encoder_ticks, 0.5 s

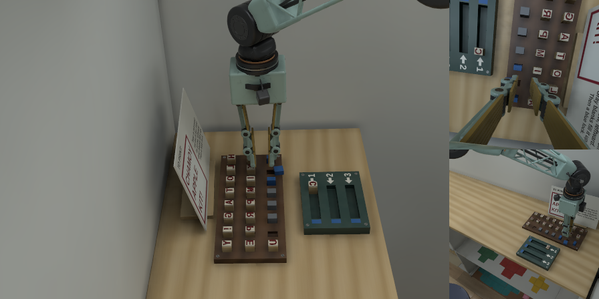R joints -44 53 71 0 57 44, 717 663 957, -2 -2 -100, 0 100 -2, 29. Torso joints 144. Base. Camera -440 648 1850, 80 7 -60, 4 -100 -6
1548,2656,2855,2049,2697,2549,29,144,0,0,2048

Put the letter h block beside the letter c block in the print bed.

1534,2745,2659,2050,2791,2562,29,144,0,0,2048
